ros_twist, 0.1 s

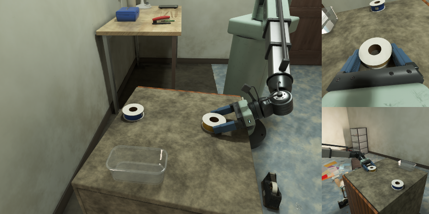R 307 -779 20, -66 -62 -42, -68 73 0, 83. Camera 640 -1311 484, -64 53 -55, 64 76 -2

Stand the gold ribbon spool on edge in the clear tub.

twist: {linear: {x: 0.004, y: -0.032, z: 0.113}, angular: {x: 0.19, y: -0.16, z: -0.17}}
gripper: {position: 0.069}
